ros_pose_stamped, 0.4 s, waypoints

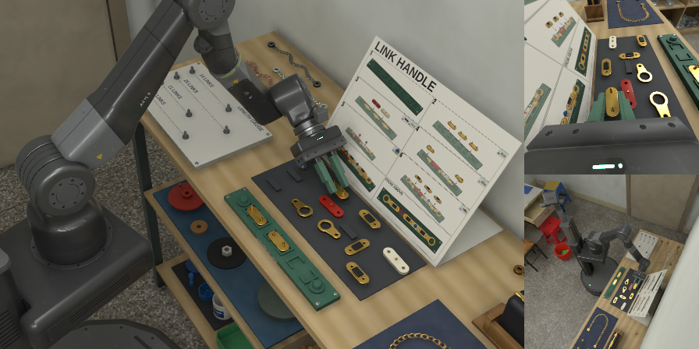R 531 -325 886, -22 -79 -58, -96 27 0, 22. Base. Camera -397 -936 1972, 54 48 -69, 67 -74 0
pose: {position: {x: 0.5308, y: -0.3253, z: 0.8858}, orientation: {x: 0.538, y: -0.706, z: 0.278, w: 0.367}}
gripper: {position: 0.0217}
base: {forward: 0.0000, left: 0.0000, turn_left: 0.000}

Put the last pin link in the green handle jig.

pose: {position: {x: 0.3802, y: -0.3792, z: 0.8945}, orientation: {x: 0.538, y: -0.706, z: 0.279, w: 0.366}}
gripper: {position: 0.0000}
